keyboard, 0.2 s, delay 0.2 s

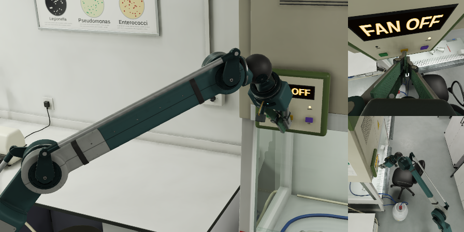R 331 633 1512, 39 76 51, 79 0 -61, 0. Camera 2172, -2 36 93, 100 5 0

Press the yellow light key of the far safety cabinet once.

> a5 r1 s9
